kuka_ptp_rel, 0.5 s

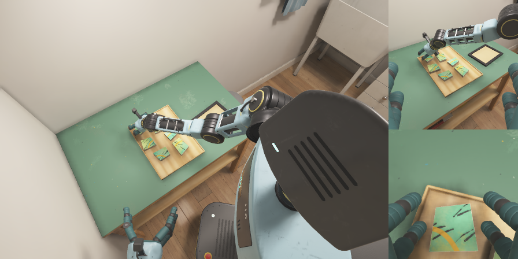R joints 25 10 5 45 -16 -33 124, 613 -415 49, 58 -33 -74, -50 -87 0, 65, tips 19 -41 131, 19 40 131, -19 40 131, -19 -40 131. L joints -6 44 -9 137 93 -58 44, 353 54 389, 16 -93 -34, -98 -17 0, 112, tips 19 66 131, 19 -66 131, -19 -66 131, -19 66 131. Torso joints 860. Base. Camera 212 131 1047, 9 -49 -87, -99 -17 -1

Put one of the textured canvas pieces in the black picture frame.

R: PTP_REL {A1 1.07, A2 -0.08, A3 0.12, A4 -3.17, A5 -1.35, A6 2.05, A7 1.17}
R: GRIP(67.0)
